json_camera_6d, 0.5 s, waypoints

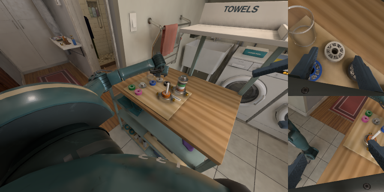R 267 -3 199, -72 25 64, 11 -88 46, 110. L 113 -153 692, 19 9 98, 96 19 -21, 63. Base. Camera 438, 0 -74 -68
{"right": {"position": [0.267, -0.003, 0.199], "rotation": [-0.683, -0.402, -0.610, 0.106, -0.881, 0.462], "gripper": 0.110}, "left": {"position": [0.113, -0.153, 0.692], "rotation": [0.201, -0.978, 0.056, 0.961, 0.186, -0.205], "gripper": 0.063}, "base": [0.000, 0.000, 0.000]}

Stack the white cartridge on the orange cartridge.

{"right": {"position": [0.267, -0.003, 0.199], "rotation": [-0.683, -0.402, -0.610, 0.106, -0.881, 0.462], "gripper": 0.110}, "left": {"position": [0.122, -0.133, 0.751], "rotation": [0.201, -0.978, 0.056, 0.961, 0.186, -0.206], "gripper": 0.063}, "base": [0.000, 0.000, 0.000]}
